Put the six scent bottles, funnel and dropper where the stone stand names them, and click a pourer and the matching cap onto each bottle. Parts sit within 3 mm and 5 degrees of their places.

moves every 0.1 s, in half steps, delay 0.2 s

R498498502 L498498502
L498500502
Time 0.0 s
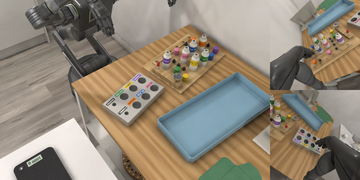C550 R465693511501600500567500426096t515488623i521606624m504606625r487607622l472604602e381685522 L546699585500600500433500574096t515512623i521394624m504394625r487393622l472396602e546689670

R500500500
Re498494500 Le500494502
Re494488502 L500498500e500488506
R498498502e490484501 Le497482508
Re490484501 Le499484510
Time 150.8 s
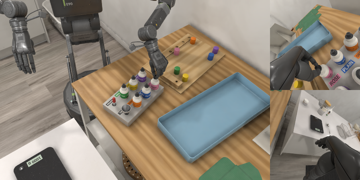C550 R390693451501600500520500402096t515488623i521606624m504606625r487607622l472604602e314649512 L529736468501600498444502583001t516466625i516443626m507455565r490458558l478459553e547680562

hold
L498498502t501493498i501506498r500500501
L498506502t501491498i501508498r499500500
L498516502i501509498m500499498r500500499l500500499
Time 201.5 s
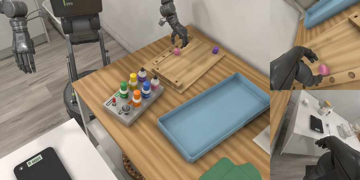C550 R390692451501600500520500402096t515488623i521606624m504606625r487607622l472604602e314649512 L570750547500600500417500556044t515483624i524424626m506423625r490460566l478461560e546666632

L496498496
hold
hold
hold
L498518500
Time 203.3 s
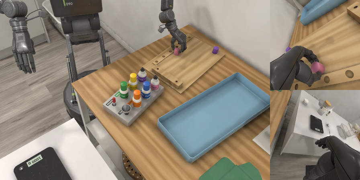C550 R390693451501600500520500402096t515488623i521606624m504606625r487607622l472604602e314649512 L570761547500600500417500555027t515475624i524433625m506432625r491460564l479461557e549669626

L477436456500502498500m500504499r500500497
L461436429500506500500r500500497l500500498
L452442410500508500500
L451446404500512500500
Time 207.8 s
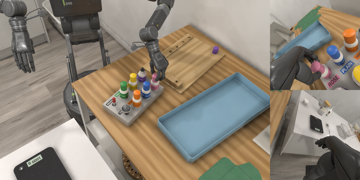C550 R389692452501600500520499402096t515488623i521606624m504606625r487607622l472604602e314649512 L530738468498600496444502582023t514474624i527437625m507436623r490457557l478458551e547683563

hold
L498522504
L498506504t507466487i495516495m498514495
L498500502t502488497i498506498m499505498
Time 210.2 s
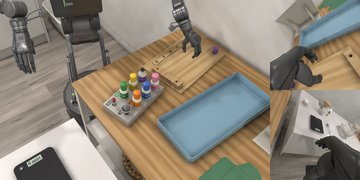C550 R390693451501600500520500402096t515488623i521606624m504606625r487607622l472604602e314649512 L580733509499600499423500564044t515483624i524423625m506424626r490460566l479460559e554675604

L595524579500478498500
L595522579500480498500
L593524577500482500500
L593524577502484498500
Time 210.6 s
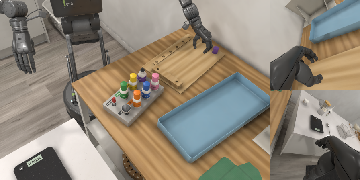C550 R390693451501600500520500402096t515488623i521606624m504606625r487607622l472604602e314649512 L599738524499600500415500552044t515483624i524423625m506424626r490460566l479460559e553674610

L593526577502486498500
L591526574500490498500
L585528568500494498500
L565528553
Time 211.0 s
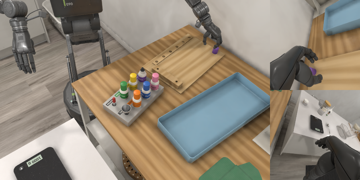C550 R390693451501600500520500402096t515488623i521606624m504606625r487607622l472604602e314649512 L618743539500600500409500542044t515483624i524423625m506424626r490460566l479460559e553674612

L540528533
L517518515
hold
L498498500
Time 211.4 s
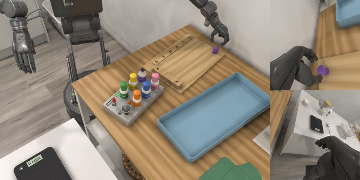C550 R390692451501600500520500402096t515488623i521606624m504606625r487607622l472604602e314649512 L631749549500600500408500540044t515483624i524423625m506424626r490460566l479460559e553675609

hold
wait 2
L496518498500498500500
L496538498
L496550498
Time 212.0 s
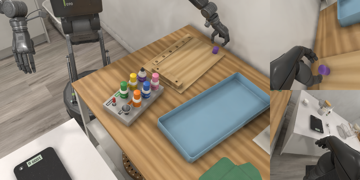C550 R390693451501600500520500402096t515488623i521606624m504606625r487607622l472604602e314649512 L632751550500600500408500540044t515483624i524423625m506424626r490460566l479460559e554676608

L498544500t500498500i500503500m500503500
L496530500t500492500i500508500m500509500
L498518502500500500500t500488500i500512500m500512500
Lt500489500i500512500m500513500
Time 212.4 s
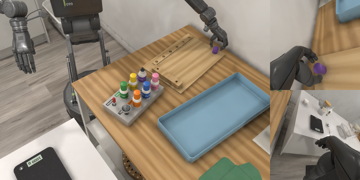C550 R390693451501600500520500402096t515488623i521606624m504606625r487607622l472604602e314649512 L632759550500600500408500539043t515483624i524424625m506424626r490460566l479460559e554678605

Lt500490500m500506500
Lt500498499i499500499m500502498
Lt501493498i499501499m500503498r500500498l500500499
Lt501491497i499502498m500505497r500500497l501500497
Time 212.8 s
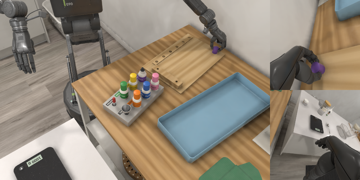C550 R390693451501600500520500402096t515488623i521606624m504606625r487607622l472604602e314649512 L632761550500600500408500539026t515476625i525435626m506434627r490460566l479460559e554679604

L496494498i499503499m500505498
L490474495t501491498i499504499m500506498r500500497
L481452489r500500497l500500498
L454442475500502500500
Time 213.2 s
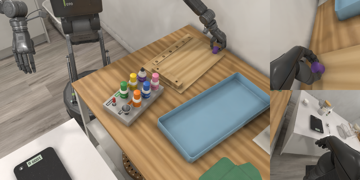C550 R390693451501600500520500402096t515488623i521606624m504606625r487607622l472604602e314649512 L632761550500600500408500539026t515475624i524434625m507433625r491460563l479460557e554679604

L425448459500504500500t500491498r500500497l500500498
L403458449500506500500l500499498
L398464445500510500500r499499497l500499498
L398470443500514500500
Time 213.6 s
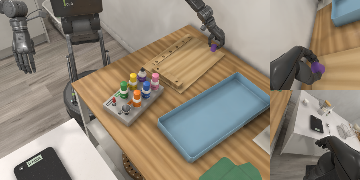C550 R390693451501600500520500402096t515488623i521606624m504606625r487607622l472604602e314649512 L624753545500600500408500540026t515475624i524434625m507434625r491460560l479460555e553675610

L398472441500516502500l500499498
Re500500498 L398472443500516502500e497504508
L398470443500518502500r500499499l500499498
L398470443500520500500
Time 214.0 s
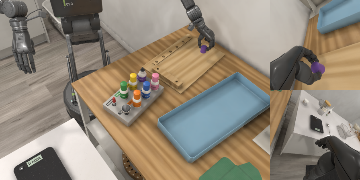C550 R390693451501600500520500402096t515488623i521606624m504606625r487607622l472604602e314649512 L605747535501600500412500547026t515475624i524434625m507434625r490459557l478459553e552672614

L398474445500522500500
L396472443500524500500r500498499
L398472443500524502500
L398470443500524502500
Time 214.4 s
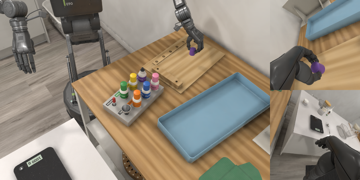C550 R390693451501600500520500402096t515488623i521606624m504606625r487607622l472604602e314649512 L585741524501600500419501558026t515475624i524434625m507434625r490458557l478458551e553673614

L398472443500524502500
L398470443500524500500
L398472443500522500500
L398470445500520500500
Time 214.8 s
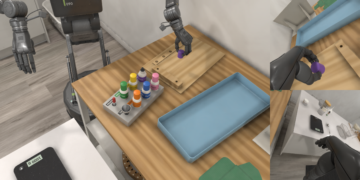C550 R390693451501600500520500402096t515488623i521606624m504606625r487607622l472604602e314649512 L566736513500600500429500570026t515475624i524434625m507434625r490457556l478458551e554674608

L396472443500520500500
L398472443500520500500
L398474443500518500500e497504422
L398474445500514502500t499491498
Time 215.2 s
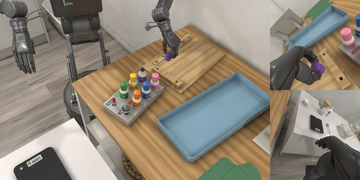C550 R390693451501600500520500402096t515488623i521606624m504606625r487607622l472604602e314649512 L546731502500600500439500580026t515475624i524434625m507434625r490457556l478458551e554676597

L398474445500512502500
L400476445500508500500
L407482449500506500500
L432498465
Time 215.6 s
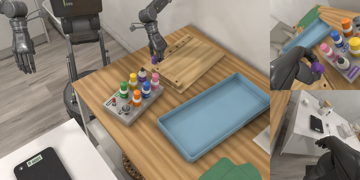C550 R390693451501600500520500402096t515488623i521606624m504606625r487607622l472604602e314649512 L527727490500600500448500586026t514475624i524434625m507434625r490457556l478458551e553677581

L461514481
L486518495
hold
hold
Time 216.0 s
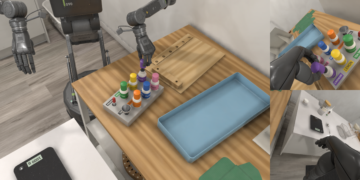C550 R389693450501600500520500402096t515488623i521606624m504606625r487607622l472604602e314649512 L513726483500600500450500587026t514475624i524434625m507434625r490457556l478458551e549679568

hold
hold
hold
hold
L502496506
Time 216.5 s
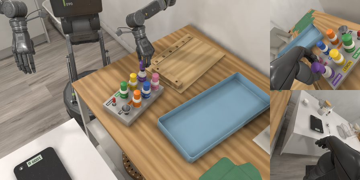C550 R390693451501600500520500402096t515488623i521606624m504606625r487607622l472604602e314649512 L512727482500600500450500587026t514475624i524434625m507434625r490457556l478458551e549680567

hold
hold
L498498502
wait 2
L498506500502500498500
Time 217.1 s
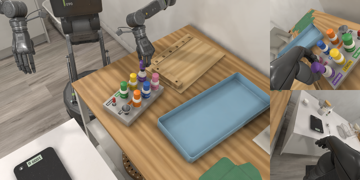C550 R390693451501600500520500402096t515488623i521606624m504606625r487607622l472604602e314649512 L513727483500600500450500587026t514475624i524434625m507434625r490457556l478458551e549680568

L498514500
L500520500
L500518500502500500500e498500496
L500518502
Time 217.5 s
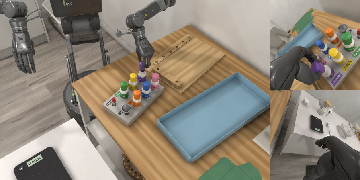C550 R390693451501600500520500402096t515488623i521606624m504606625r487607622l472604602e314649512 L512729483500600501450499587026t514475624i524434625m507434625r490457556l478458551e549680567

L498516502500500500500
L500522502
L500524502
L500518502
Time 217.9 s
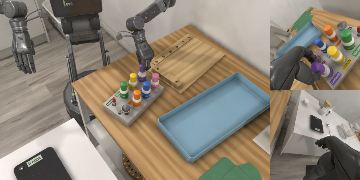C550 R390693451501600500520500402096t515488623i521606624m504606625r487607622l472604602e314649512 L513733482500600502450498587026t514475624i524434625m507434625r490457556l478458551e549681566

hold
hold
hold
L498508502t502480494i500508498m499511496r500501501l501501501
L498518502t504466487i498516496m499518493r500501502l501501502
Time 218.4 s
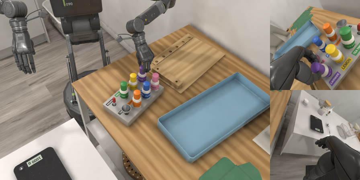C550 R390693451501600500520500402096t515488623i521606624m504606625r487607622l472604602e314649512 L513736482500600502450499587026t514475624i524434625m507434625r490457556l478458551e549682566

L500528504t506456479i497521493m499523489r500500501l501500501
L500536504
L500540504i497521492r500499499l500499499
L500544502
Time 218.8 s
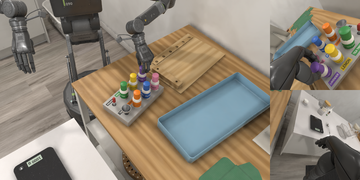C550 R389692451501600500520500402096t515488623i521606624m504606625r487607622l472604602e314649512 L513737482501600500450500587023t515474624i524436625m508434625r490457557l479459552e549683566

L500544502
hold
hold
hold
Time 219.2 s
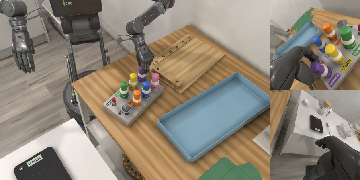C550 R389692452501600500520500402096t515488623i521606624m504606625r487607622l472604602e314649512 L513738482501600499450501587023t515475624i525438624m510436624r490457557l478458551e548684566

L500522506
L500506506t505465486i496513495m496516494
L500498504t501487497i499505498m498506498
L498496504t500501500i500499500m501500500
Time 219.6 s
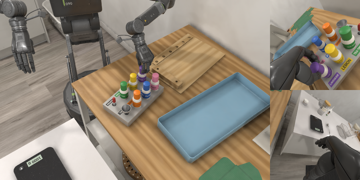C550 R389693451501600500520500402096t515488623i521606624m504606625r487607622l472604602e314649512 L513738482501600500450500587023t514475624i525439624m510436624r490457557l478458551e548684566

L498494506t500501500m501499500
L498492506m501500500
L500470504t500499500m500500499
L506450506t501502499i500496500m501497499e505478508
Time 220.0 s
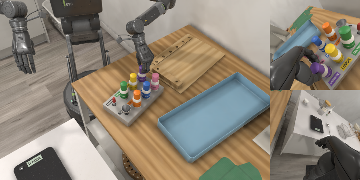C550 R390693451501600500520500402096t515488623i521606624m504606625r487607622l472604602e314649512 L513737482500600502450499587027t514478624i525437624m510434624r490457557l478458551e549683566

L532448526498500500500t501507499i500487500m500489500r500501502l500500502e517472541
L557460548496500500500t501513500i499482501m498481501r500503504l501502505e527474578
L553450546t501515500i499481501m497480501r500501503l500501503
L524428524t501512500i499485500m497486501r500503504l501502505
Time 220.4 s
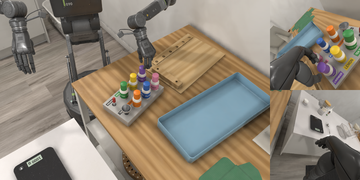C550 R389693450501600500520500402096t515488623i521606624m504606625r487607622l472604602e314649512 L516730485501600501450499587039t514482624i525429625m511427624r490457558l478458552e550680569

L504422504t500506500m498494501r500502504l500501504
L498438500i499496500
L498462500r500500502
Lr500499502l500500501
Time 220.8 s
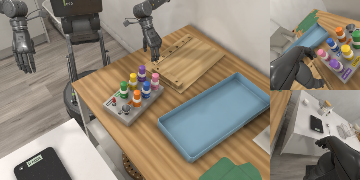C550 R390692451501600500520500402096t515488623i521606624m504606625r487607622l472604602e314649512 L522718490500600500450500587070t515496624i524411625m507410625r490461563l479461558e553676578

hold
hold
Lr500500501
hold
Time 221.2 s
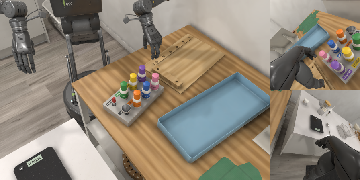C550 R390693451501600500520500402096t515488623i521606624m504606625r487607622l472604602e314649512 L522715490500600500450500587070t515496624i524411625m507410625r490460565l478461559e553675577

L498498500
hold
hold
hold
hold
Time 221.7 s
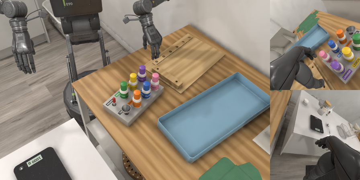C550 R390693451501600500520500402096t515488623i521606624m504606625r487607622l472604602e314649512 L521715489500600500450500587070t515496624i524411625m507410625r490460566l478461559e552675577

hold
hold
hold
hold
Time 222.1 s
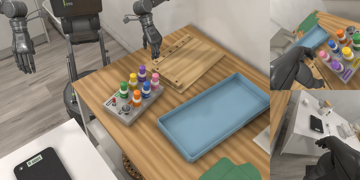C550 R390693451501600500520500402096t515488623i521606624m504606625r487607622l472604602e314649512 L521715489500600500450500587070t515496624i524411625m507410625r490460566l478461559e552675577

hold
hold
hold
hold
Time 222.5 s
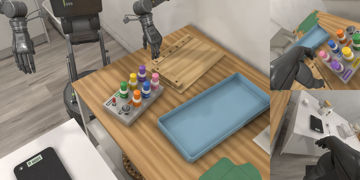C550 R390693451501600500520500402096t515488623i521606624m504606625r487607622l472604602e314649512 L521715489500600500450500587070t515496624i524411625m507410625r490460566l478461559e552675577

done
